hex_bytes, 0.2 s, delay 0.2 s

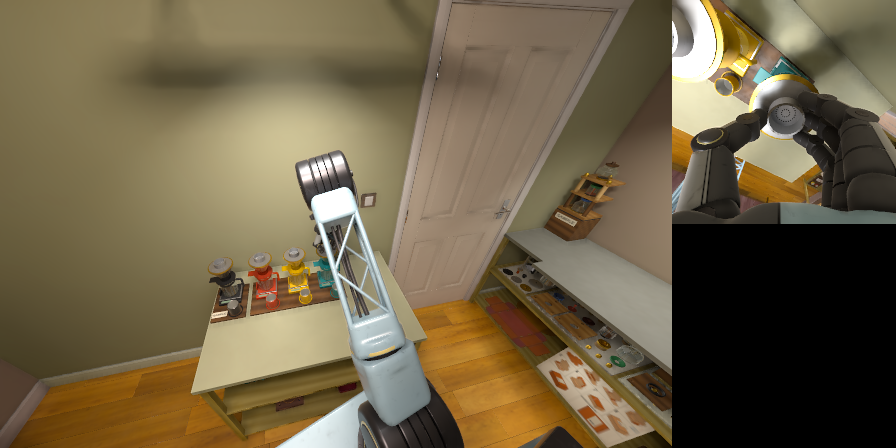R -49 742 861, -1 100 1, 68 0 73, 46, tips 0 -33 176, 30 26 177, 0 36 178, -30 25 178. Base. Camera 999, 0 58 82, 100 0 0

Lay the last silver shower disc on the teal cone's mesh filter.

7F97F87F7800800800B5D8007AA811800800800800882816800800800800800800
